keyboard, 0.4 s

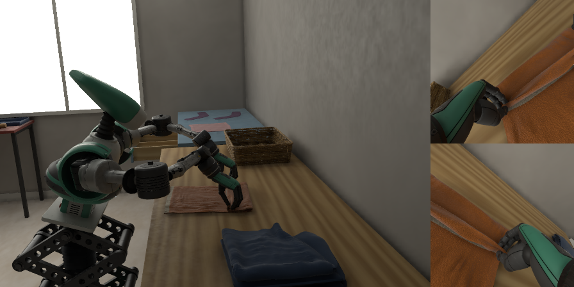R 30 586 1415, -1 100 -1, 100 1 -3, 3, tips 16 42 122, 21 61 125, 4 60 126, -13 55 122, -28 56 109. L 27 587 1656, -1 100 1, -100 -1 3, 0, tips 17 -45 122, 22 -60 126, 4 -57 124, -12 -53 122, -28 -55 109. Base. Camera 1393, -1 24 97, 100 4 0

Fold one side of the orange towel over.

R> a6 z21 thumb -2 -37 11 index 1 21 5 middle 0 15 3 ring 0 12 0 little 0 11 0 L> a6 z21 thumb -4 36 11 index 0 -20 5 middle 1 -14 3 ring 0 -12 0 little 0 -11 0
